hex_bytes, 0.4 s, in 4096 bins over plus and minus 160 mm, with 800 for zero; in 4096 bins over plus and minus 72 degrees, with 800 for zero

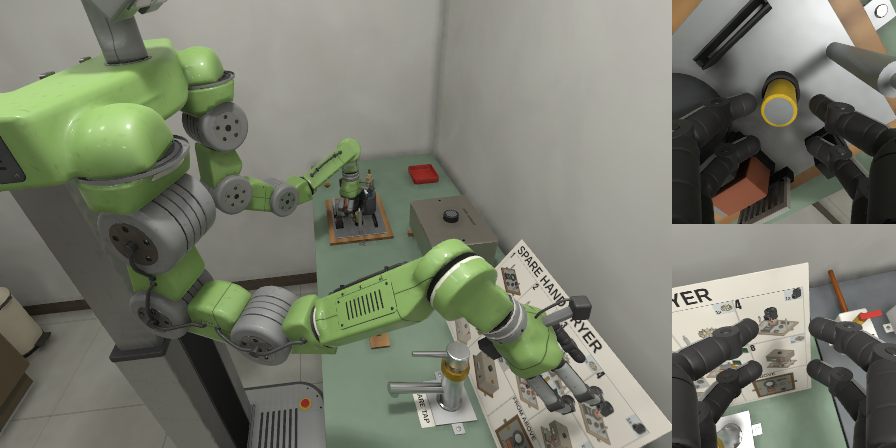R 288 488 285, 69 71 -9, -13 0 -99, 36, tips 19 -26 147, 18 26 147, -18 26 146, -18 -26 147. L 6 746 1115, 2 100 1, -58 2 -81, 37, tips 19 26 147, 18 -28 147, -18 -27 146, -18 27 147. Base. Camera 807, -5 58 82, 100 8 0

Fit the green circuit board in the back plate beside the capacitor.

800800800800800800B748008008008008008008008008008008008007FE7F8773800800800B79800800800800800800800800800800800800800800800
